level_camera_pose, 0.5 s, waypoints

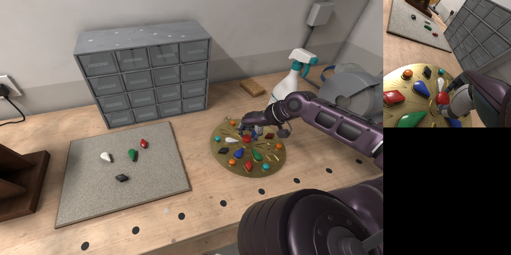R 184 479 415, 0 100 0, -84 0 54, 16, tips 12 19 104, 13 57 105, 6 38 52, -8 35 47, -18 35 43. Base. Head -43 46. Camera 1407, 0 72 69, 100 0 0
R546620354500600500416500554016t500500500i500500500m500500500r500500500l500500500 B500500500 E500500

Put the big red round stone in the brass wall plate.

R548621355500600500417500556000t501514496i502486496r499501499l501499501 E501500
